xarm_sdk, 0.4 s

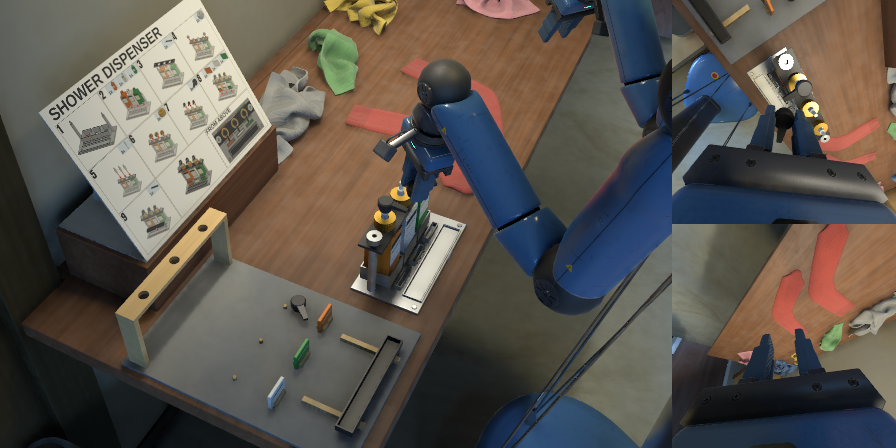R 347 -436 1121, 33 -27 -90, 64 77 0, 32. L 439 18 1047, 14 -7 -99, 75 -64 16, 26. Base. Camera 137 928 1910, 31 -63 -71, -89 -45 1
right.set_servo_cartesian([346.9, -435.8, 1120.8, -179.8, 25.4, 140.5])
right.set_gripper_position(286)
left.set_servo_cartesian([439.2, 18.1, 1047.4, 171.0, -2.1, 49.8])
left.set_gripper_position(238)
base.move(0.0, 0.0, 0.0)

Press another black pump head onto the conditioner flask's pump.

right.set_servo_cartesian([347.1, -435.8, 1120.7, -179.8, 25.4, 140.5])
left.set_servo_cartesian([472.2, -30.8, 1047.1, 175.3, -3.8, 18.2])
left.set_gripper_position(0)
base.move(0.1, -0.1, 0.0)
